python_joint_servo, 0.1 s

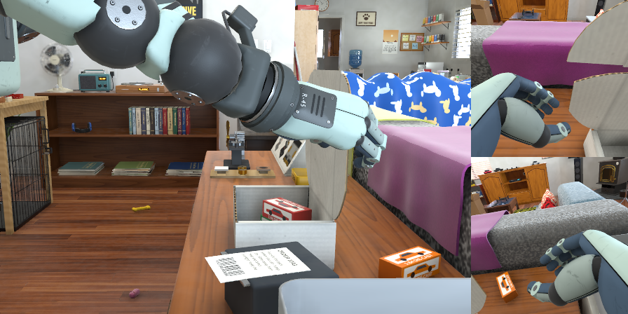R joints 111 58 39 84 -8 -6 -9, 646 -300 938, 33 78 -53, 92 -38 0, 27, tips 12 19 104, 17 58 106, 3 59 105, -11 59 102. L joints 115 37 24 90 -8 8 6, 644 202 889, 24 -70 -67, -92 -38 7, 23, tips 13 -22 104, 18 -57 105, 3 -58 105, -11 -59 102. Torso joints 689. Base. Camera 522 -810 1018, 1 98 -19, 100 -1 0
right.servo_j([1.934, 1.020, 0.675, 1.471, -0.141, -0.111, -0.152])
right.gripper.move(0.027)
right.move_thumb(0.012, 0.019, 0.104)
right.move_index(0.017, 0.058, 0.106)
right.move_middle(0.003, 0.059, 0.105)
right.move_ring(-0.011, 0.059, 0.102)
left.servo_j([2.015, 0.642, 0.416, 1.565, -0.138, 0.138, 0.111])
left.gripper.move(0.023)
left.move_thumb(0.013, -0.022, 0.104)
left.move_index(0.018, -0.057, 0.105)
left.move_middle(0.003, -0.058, 0.105)
left.move_ring(-0.011, -0.059, 0.102)
torso.move(0.689)
base.move(0.000, 0.000, 0.000)

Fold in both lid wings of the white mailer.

right.servo_j([1.845, 0.902, 0.713, 1.414, -0.185, -0.064, -0.106])
right.move_thumb(0.012, 0.019, 0.105)
right.move_index(0.017, 0.058, 0.105)
right.move_ring(-0.011, 0.060, 0.102)
left.servo_j([1.915, 0.686, 0.450, 1.411, -0.296, 0.038, 0.085])
left.gripper.move(0.026)
left.move_thumb(0.012, -0.020, 0.104)
left.move_index(0.018, -0.058, 0.105)
left.move_middle(0.003, -0.059, 0.105)
left.move_ring(-0.011, -0.060, 0.102)
